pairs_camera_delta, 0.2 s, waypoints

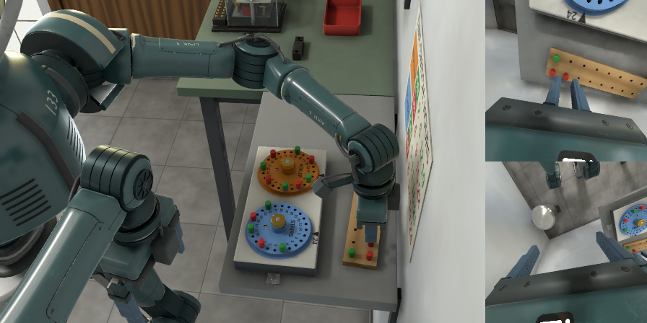R -116 161 749, 9 69 72, 36 -70 62, 110. L 231 124 1000, 15 69 71, 18 -72 67, 20. Base. Camera 885, -9 -69 -72

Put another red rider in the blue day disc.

R: position x=+0 y=+0 z=+0 | L: position x=+3 y=+8 z=+6 rotation rx=+0.0 ry=+0.3 rz=-0.3 | base forward=+0 left=+0 turn_left=+0.0
